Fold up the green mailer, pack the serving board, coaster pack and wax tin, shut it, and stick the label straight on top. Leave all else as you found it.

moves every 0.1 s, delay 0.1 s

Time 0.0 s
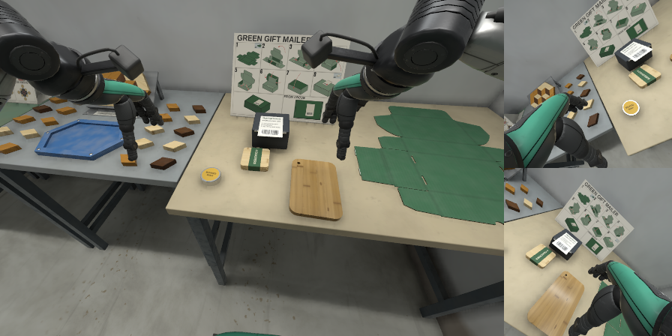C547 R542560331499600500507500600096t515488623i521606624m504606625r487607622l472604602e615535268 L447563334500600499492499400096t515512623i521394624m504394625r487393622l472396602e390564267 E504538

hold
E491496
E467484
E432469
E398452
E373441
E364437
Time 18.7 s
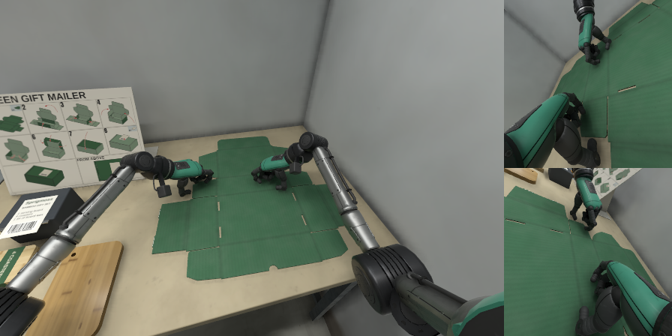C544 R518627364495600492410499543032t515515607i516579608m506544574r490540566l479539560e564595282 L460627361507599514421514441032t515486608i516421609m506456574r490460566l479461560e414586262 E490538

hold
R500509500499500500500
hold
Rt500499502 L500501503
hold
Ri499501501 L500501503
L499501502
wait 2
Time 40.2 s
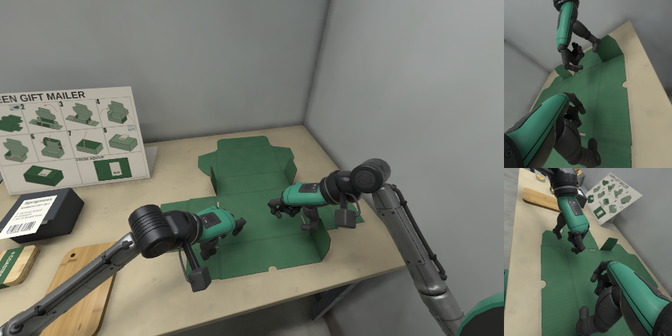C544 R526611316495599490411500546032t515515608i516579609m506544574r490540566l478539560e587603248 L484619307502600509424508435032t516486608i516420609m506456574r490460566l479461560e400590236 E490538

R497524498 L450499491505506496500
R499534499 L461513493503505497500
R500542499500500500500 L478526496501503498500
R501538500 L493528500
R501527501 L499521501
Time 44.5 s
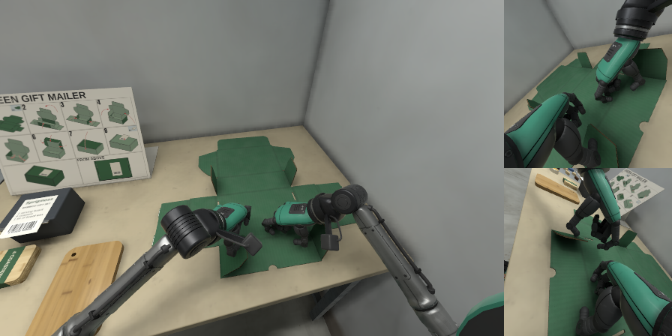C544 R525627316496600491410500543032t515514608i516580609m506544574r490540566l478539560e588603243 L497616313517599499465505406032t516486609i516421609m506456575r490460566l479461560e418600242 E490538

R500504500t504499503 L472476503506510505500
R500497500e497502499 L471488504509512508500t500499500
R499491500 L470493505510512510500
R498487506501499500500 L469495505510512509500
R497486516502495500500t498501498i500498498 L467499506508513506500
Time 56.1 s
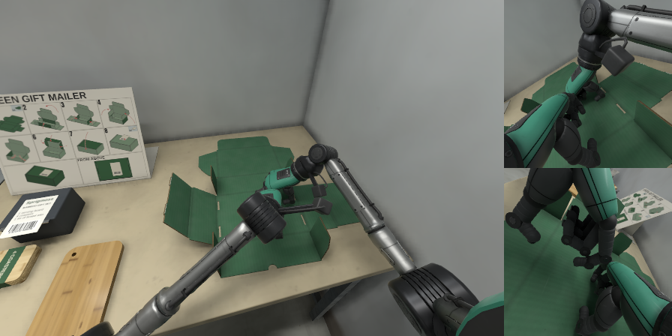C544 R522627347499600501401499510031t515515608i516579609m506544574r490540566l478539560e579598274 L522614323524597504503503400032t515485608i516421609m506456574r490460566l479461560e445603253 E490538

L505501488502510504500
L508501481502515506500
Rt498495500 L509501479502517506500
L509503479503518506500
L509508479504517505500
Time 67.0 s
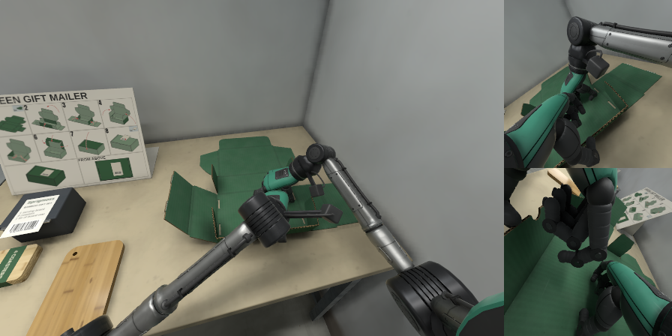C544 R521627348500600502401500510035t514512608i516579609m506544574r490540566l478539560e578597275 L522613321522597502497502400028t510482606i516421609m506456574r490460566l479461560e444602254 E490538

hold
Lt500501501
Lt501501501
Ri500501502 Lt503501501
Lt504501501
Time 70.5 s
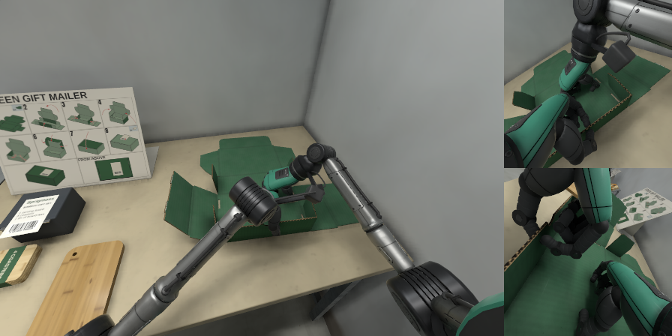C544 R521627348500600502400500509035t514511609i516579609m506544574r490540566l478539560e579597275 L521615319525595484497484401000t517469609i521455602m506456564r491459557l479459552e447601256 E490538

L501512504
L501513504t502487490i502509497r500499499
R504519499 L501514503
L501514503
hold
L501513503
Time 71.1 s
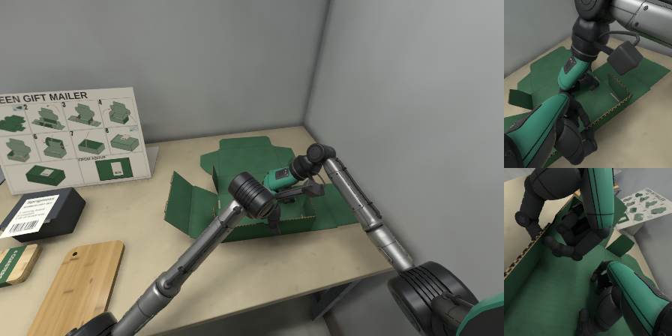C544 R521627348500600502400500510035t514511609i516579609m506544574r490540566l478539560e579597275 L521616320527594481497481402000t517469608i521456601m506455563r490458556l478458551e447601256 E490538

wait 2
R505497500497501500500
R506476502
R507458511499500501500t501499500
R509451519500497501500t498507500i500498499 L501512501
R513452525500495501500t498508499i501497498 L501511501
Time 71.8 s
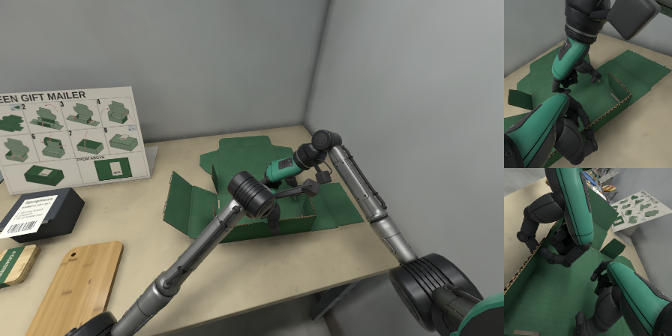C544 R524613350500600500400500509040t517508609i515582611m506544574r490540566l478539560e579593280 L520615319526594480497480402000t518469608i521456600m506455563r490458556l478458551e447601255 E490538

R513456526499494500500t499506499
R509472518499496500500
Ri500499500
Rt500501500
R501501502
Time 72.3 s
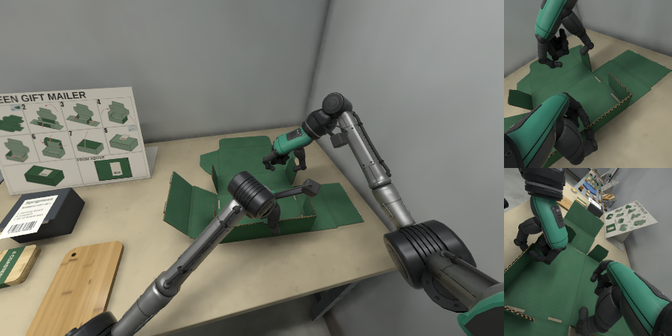C544 R527601356500600500400500503033t516514608i516580609m506544574r490540566l478539560e578586288 L520615319526594480497480402000t518469608i521456600m506455563r490458556l478458551e447601255 E490538

hold
Rt500500501i500501502m500500501
Rt501496508i501507509m500501512
Rt502487514i502517515m499514535
Rt500479513i504522512m499537546
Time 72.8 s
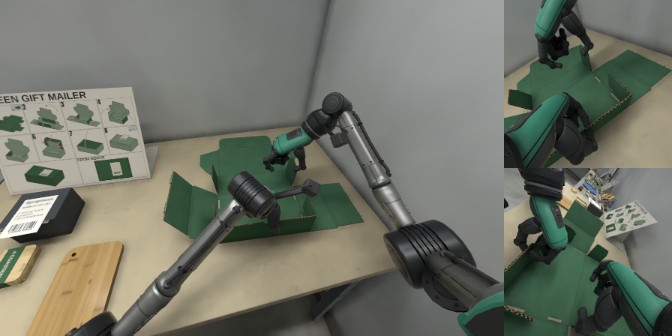C544 R527601356500600500400500503043t517509617i516589620m506545590r490540566l478539560e578586288 L520615319526594480497480402000t518469608i521456600m506455563r490458556l478458551e447601255 E490538

Rt497479507i507516505m501557536
Rt499487501i503507500m501548515
Rt499495500i504502500
Rt500498500m500510499
hold
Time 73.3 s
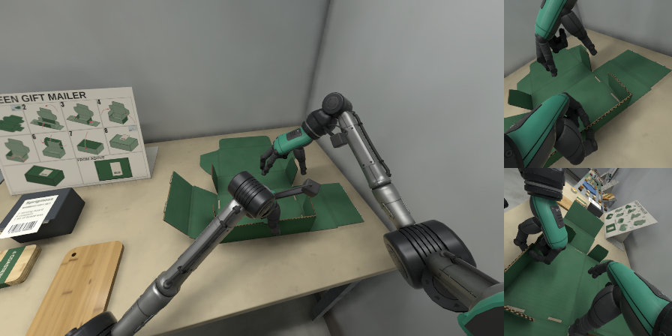C544 R527601356500600500400500503096t515488623i523604625m506605625r490540566l478539560e578586288 L520615319526594480497480402000t518469608i521456600m506455563r490458556l478458551e447601255 E490538

hold
R509500518499497500500t500504501i500495500m500494500
R517499534498494500500t500510501i500489500m500488500
R521497544498492500500t500515501i500490500m500488500
R520497543498492500500t500513500i500494499m500488500
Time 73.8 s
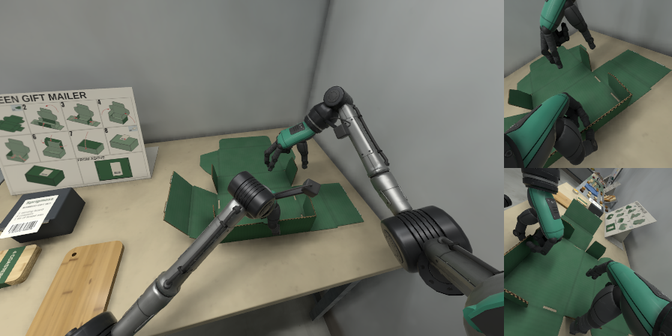C544 R532600366500600498400500496081t515498625i523593626m506596625r490540566l478539560e576578296 L520615319526594480497480402000t518469608i521456600m506455563r490458556l478458551e447601255 E490538

R518497536499493500500t500511500i500493499m500488500
R514498526499495500500t500512500i500490500m500488500
R508499515t500513500i500489500m500488500
R503500507t500510500i500488500m500490500
Rt500502500i500495500m500495500
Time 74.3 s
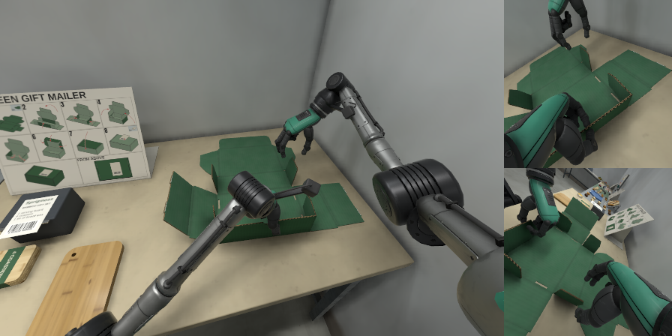C544 R538599377500600496401500489049t515516625i523581626m506579626r490540566l478539560e571565305 L520615319526594480497480402000t518469608i521456600m506455563r490458556l478458551e447601255 E490538

Rt500502500i500495500m501497500
Rm500498500
Rt500510498i500494499m500494498r500500498l501501498
Rt500501500i500499500m500499500r499500500l501500500
Rm500501500
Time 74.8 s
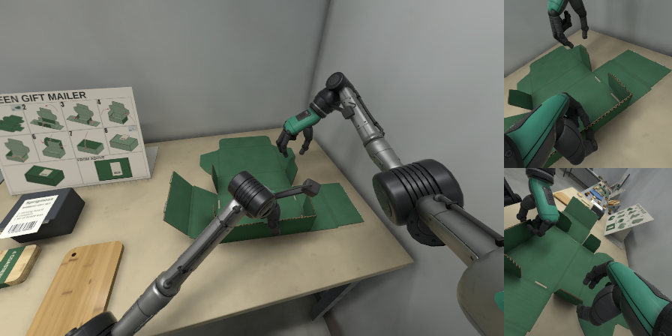C544 R538599377500600497401500489034t515523624i523572625m506571624r490540565l479539559e571565305 L520615319526594480497480402000t518469608i521456600m506455563r490458556l478458551e447601255 E490538

Rr500500501l500500501
hold
hold
R501502502
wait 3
R501517502t500506500i500494500m500496500
R500532502
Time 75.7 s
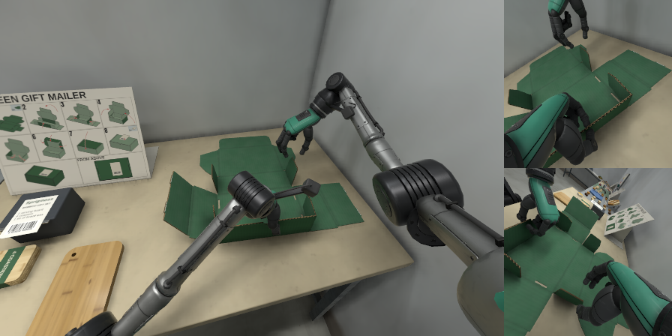C544 R538601377500600497401500489037t515521625i523572626m506573625r490540566l479539560e571565304 L520615319526594480497480402000t518469608i521456600m506455563r490458556l478458551e447601255 E490538

R499536501t500506500i500494500m500496500
R499526502500499500500t500505500i500494500m500496500
R500515502t500504500i500494500m500496500
R500506502t500505500i500494500m500496500
Rt500505500i500494500m500496500
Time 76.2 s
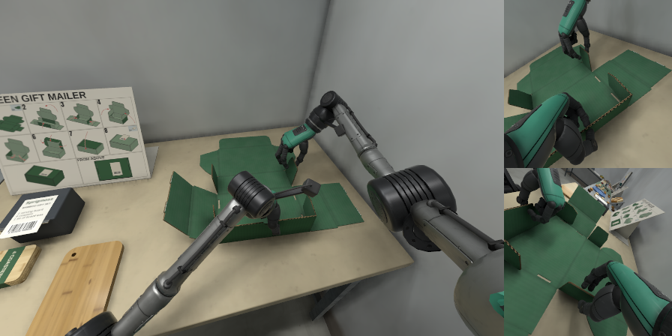C544 R537612377501600496401500488021t515528625i523563626m506567625r490540566l479539560e569568304 L520615319526594480497480402000t518469608i521456600m506455563r490458556l478458551e447601255 E490538

Rt500505500i500494500m500496500
R500501502t500505500i500494500m500496500
Rt500505500i500493500m500495501
Rt500505500i500494499m500495500
R500501501t500505500m500495500
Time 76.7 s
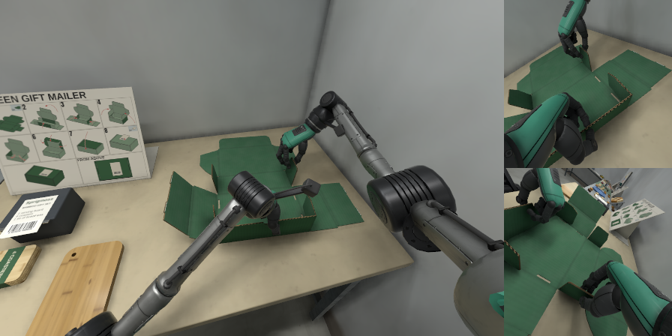C544 R537611377501600497401500488005t515536625i524553626m506559626r490540566l479539560e569568304 L520615319526594480497480402000t518469608i521456600m506455563r490458556l478458551e447601255 E490538

Rt500501500m500494500
Ri500499500m500495500
Rm500494500
Rt501512496i499495498m500497497r500500499l500500499
Rt502522492i497491496m500494495r500500497l500500497
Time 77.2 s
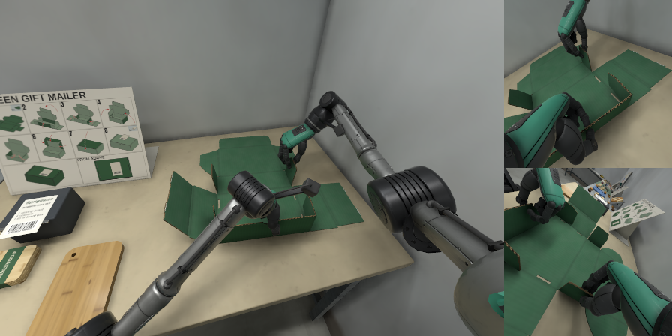C544 R537611376500600497401500488001t515536625i524552626m506552626r490540566l479539560e569568303 L520615319526594480497480402000t518469608i521456600m506455563r490458556l478458551e447601255 E490538

Rt503529487i496488494m499491493l501500497
Rt503526489i496487494r500500497
Ri497486494r500500497l501501498
Rl501500498
R501499500502500500500r500500497l500500498
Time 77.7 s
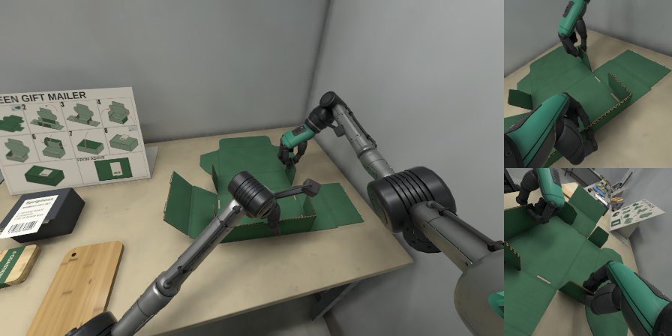C544 R537612376500600497401500489000t515540624i524552626m506553624r490540561l479540555e569568303 L520615319526594480497480402000t518469608i521456600m506455563r490458556l478458551e447601255 E490538

R501495494505500501500l500500498
R502493489508500501500r500501497l500500498
R502492485508500501500
R502495487506500501500m500490495r500501498l500501498
hold
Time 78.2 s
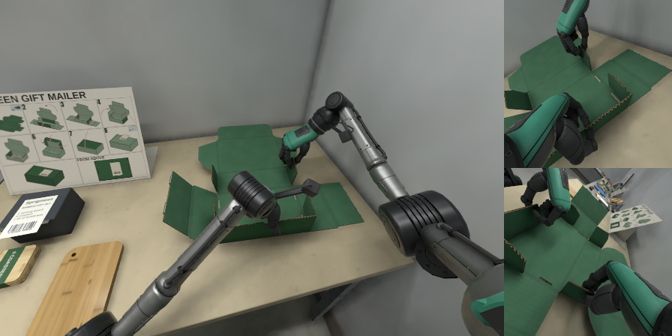C544 R537608372499600509401500489000t514540624i524552626m506553624r490541558l479540552e577578295 L520615319526594480497480402000t518469608i521456600m506455563r490458556l478458551e447601255 E490538

Rr499501498
hold
Rr499501499l500501499
R501501499
Re491505499
Re483509499
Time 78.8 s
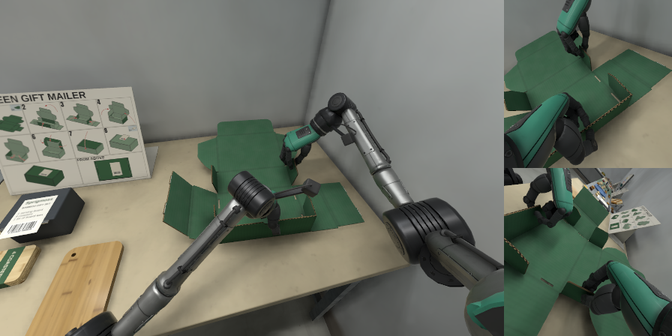C544 R537608371499600510401500489000t514540624i524552626m507553624r490542556l478541551e578579295 L520615319526594480497480402000t518469608i521456600m506455563r490458556l478458551e447601255 E490538

Re478510499
Re477508500
Rt505525489i496486493m498491496r500501500e479506500
R500502499
hold
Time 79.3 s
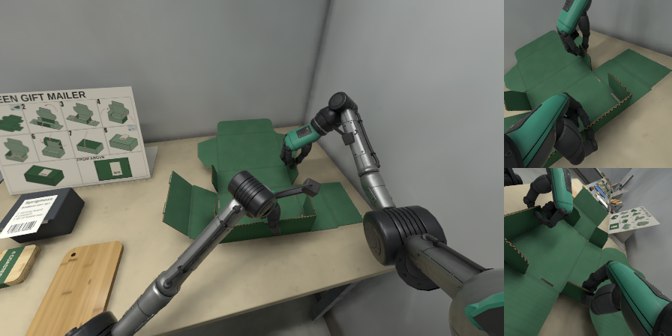C544 R537607371499600510401500489000t514540624i522552625m506553624r490543556l478542551e567583294 L520615319526594480497480402000t518469608i521456600m506455563r490458556l478458551e447601255 E490538

hold
R501500492503499500500
R502499483507499500500
R503499477511499501500
R503501476513500502500
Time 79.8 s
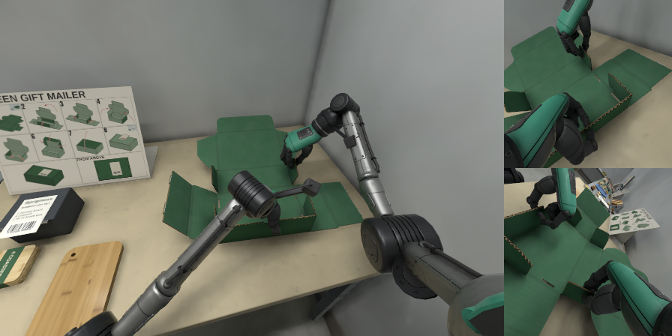C544 R538606367499599517401501489000t513540624i521552625m505553624r490543556l478542551e570589288 L520615319526594480497480402000t518469608i521456600m506455563r490458556l478458551e447601255 E490538

R503503475515500502500
R502506475516500502500
R502508476516499502500e504525457
R502510477516499502500
R502512478516499502500t507525489i499484493m500492496
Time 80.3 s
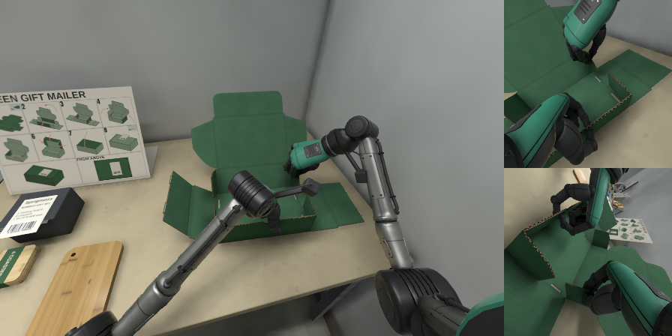C544 R539607357496589544401501489000t513540624i521552625m505553624r490543556l478542551e573602267 L520615319526594480497480402000t518469608i521456600m506455563r490458556l478458551e447601255 E490538

R502514479516499502500
R502516480517499502500
R502517482517500502500t506527488i492488495m501495498e504509448
R501515486517500502500e508504453
R501511491516499502500i493486493m500495498e506501461
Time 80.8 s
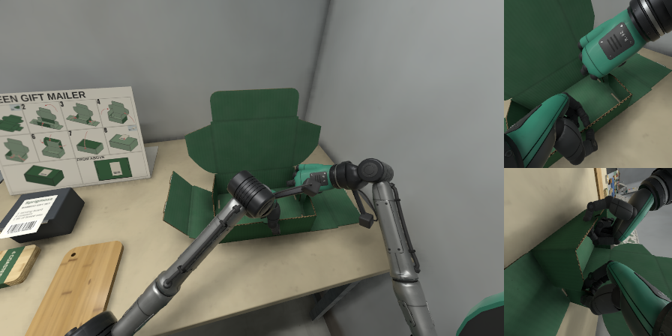C544 R539612349493574567401501489000t514539625i527551625m505551623r490543556l478542551e574608248 L520615319526594480497480402000t518469608i521456600m506455563r490458556l478458551e447601255 E490538

R501507496510499502500e502500477
hold
R500503499500500500500
hold
hold
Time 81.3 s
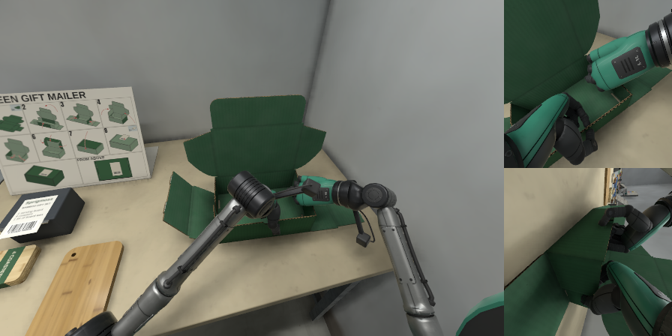C544 R540614348492562578401501489000t514539624i525552625m506552624r490543556l478542551e575608237 L520615319526594480497480402000t518469608i521456600m506455563r490458556l478458551e447601255 E490538

Rt508526488m500494497
R501503500501499500500
R502503499504499500500
R502503499505500501500i494484492
R501503499506500501500e505498489
R500503499506500501500e509497489
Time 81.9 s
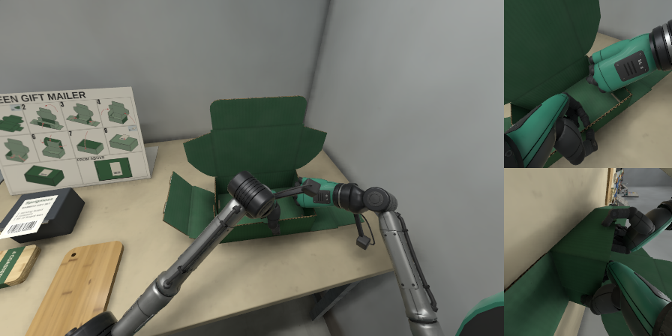C544 R540614348491557582401500489000t515539624i528551625m506552624r490543556l478542551e576608234 L520615319526594480497480402000t518469608i521456600m506455563r490458556l478458551e447601255 E490538

R500504499506500500500
R500504499505500500500e505498490
R500504499505499500500e502498491
R500504499506499501500e500499491
R500504499506500501500
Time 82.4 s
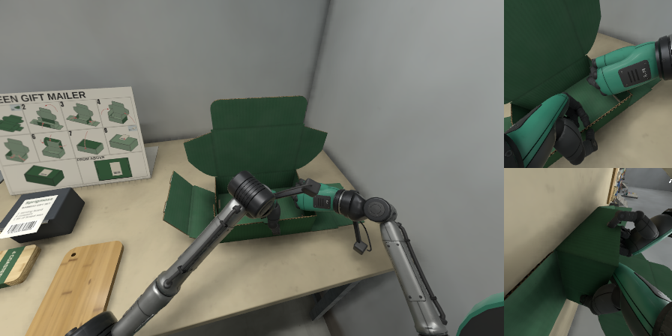C544 R540614348491548587401501489000t516539625i528550625m506552624r490543556l478542551e578607230 L520615319526594480497480402000t518469608i521456600m506455563r490458556l478458551e447601255 E490538

R500505499506500500500t507528488i491484492m499495498
R500505500506500500500
R500505500506499500500
R501501502500500500500
hold
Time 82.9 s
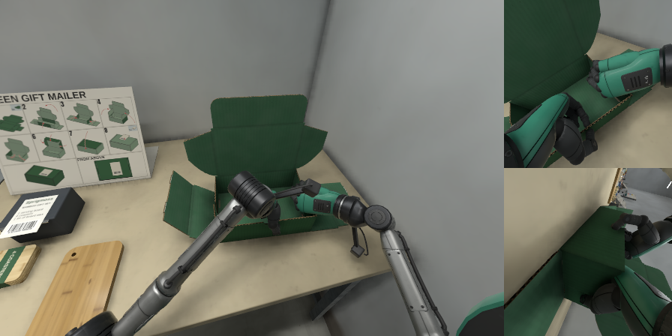C544 R540613348490540591401501489000t516539625i526551625m505552625r490543556l478542551e578607228 L521615319526594480497480402000t518469608i521456600m506455563r490458556l478458551e447601255 E490538

hold
hold
hold
hold
R500505501
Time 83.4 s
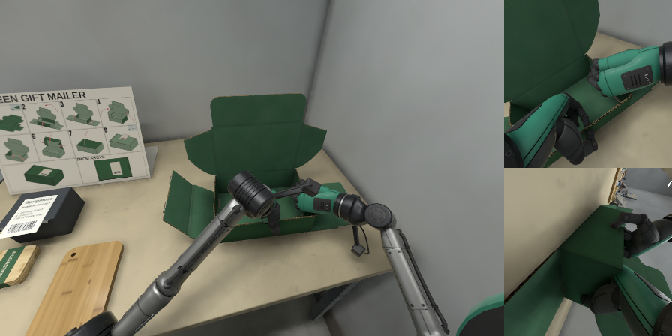C544 R540613348491541591401501490000t516539625i526551625m505552625r490543556l478542551e577607228 L520615319526594480497480402000t518469608i521456600m506455563r490458556l478458551e447601255 E490538

R500508501
R500510500
R500510500
R501511500
R501510501i493482491
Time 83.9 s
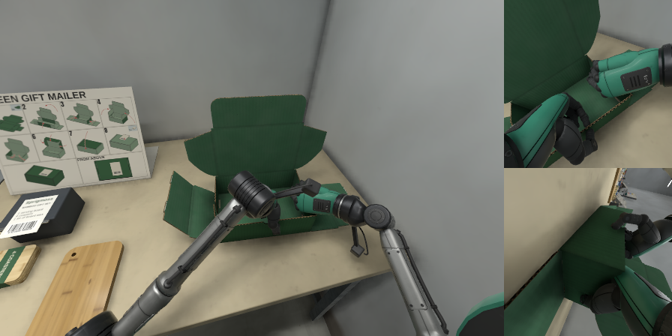C544 R540614348491542590400500490000t515539625i526551625m505552625r490543556l478542551e578607228 L520615319526594480497480402000t518469608i521456600m506455563r490458556l478458551e447601255 E490538

R501510501
Rt503527488i495488495m500491494
hold
hold
Lt501488492r500499500
R500510501 Lt501494497i501504499
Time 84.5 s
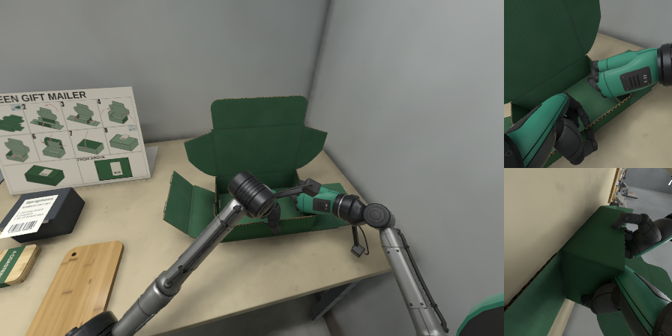C544 R540614348492544589400501491000t514539625i523552626m506552624r490543556l478542551e578607229 L521615319526594480497480402000t518469608i521456600m506455563r490457556l478458551e447601256 E490538

L500510501t500501500i500501500r500501500e494499501
Li500500501r500501500e493499502
Lt499502499i500499501
Lt499502499i499498501
Lt499503500i499497501
Lt499508499i498485504m500501505r500502502l500500502
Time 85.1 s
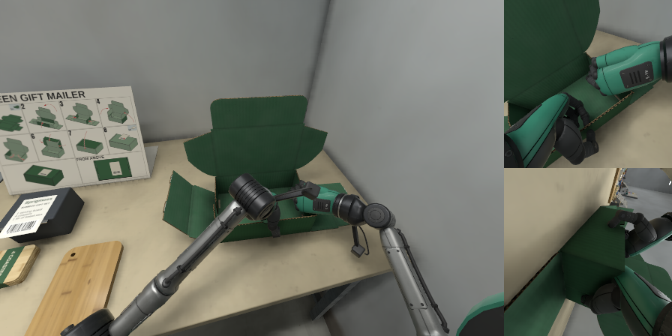C544 R540614347492544589400501490000t514539625i523552626m506552624r490543556l478542551e578607228 L520618319525595480497480402003t518472608i521454601m506455563r490458556l478458551e445601256 E490538

Lt499511499i497481504r500501506l501502505
Lt498511501i497479504m500502505r500501506l500501503
Lt499504499i498486502m500500505l501503504
Lt500499499i499493502m500500506r500500502l500502503
Lt500496498r500500502l501501503
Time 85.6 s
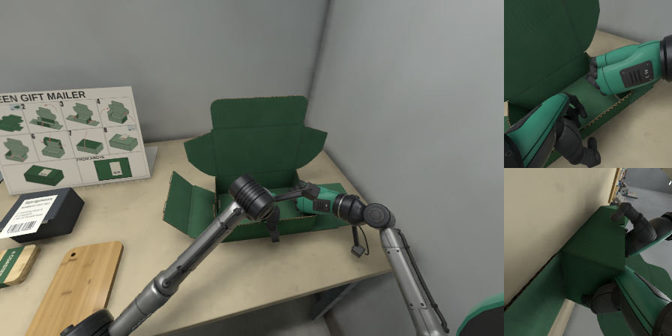C544 R540614347492544589400501491000t514539625i523552626m506552624r490543556l478542551e578607228 L520618319525595480497480402026t516484608i517430606m507457569r490460562l478460556e445601256 E490538

Lt500496499r500500502
Li500499500r500500502l500500501
L501500501t500498500r500500502l500500501
Le496497504
hold
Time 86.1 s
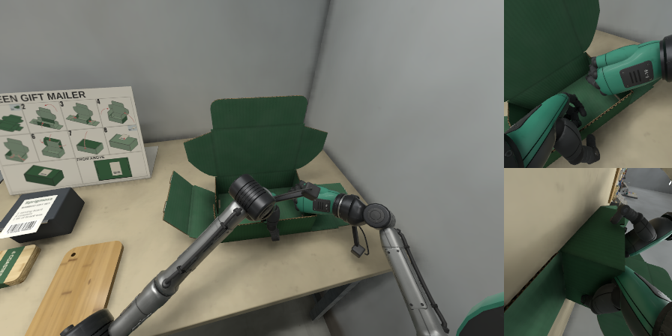C544 R540614347492544589400501491000t514539625i523552626m506552624r490543556l478542551e578607228 L520618319525595480497480402022t516479606i517427608m506457574r490460566l479461559e445601256 E490538

L500499501
L501493501e496496507
L501484501e493491514
L500472501e489482524
L500460501e486474532
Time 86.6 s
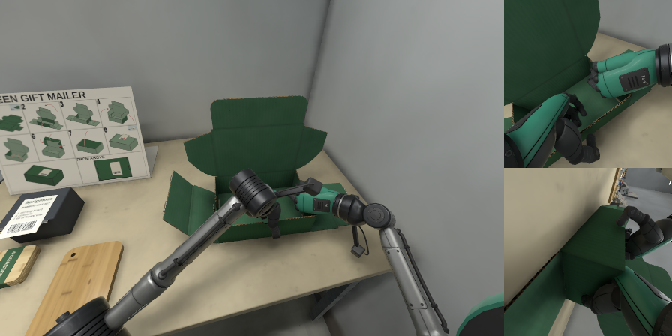C544 R540614347492544589400501491000t514539625i523552626m506552624r490543556l478542551e578607228 L520613319525595480497480402022t516479606i517427608m506457574r490460566l479461559e443598259 E490538

L501465501e489475529
L501481501e495486516
L501496501
hold
hold
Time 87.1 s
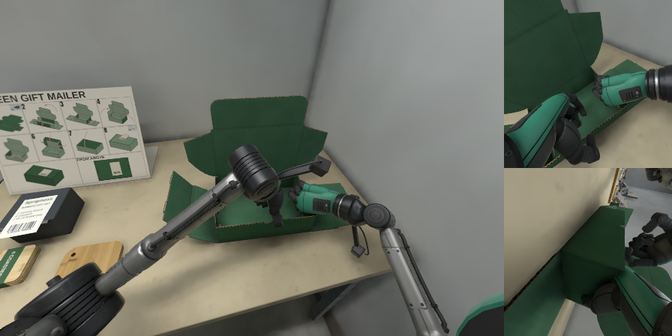C544 R540614347492544589400501491000t514539625i523552626m506552624r490543556l478542551e578607228 L520602319525595480497480402022t516479606i517427608m506457574r490460566l479461559e439590269 E490538

hold
hold
hold
L500500500
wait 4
Lt501502505i499496507m499500506r500500501
Lt502511514i500485516m499495524r499501515l501502506
Lt500523517i502474516m498472544r498488541l500497529
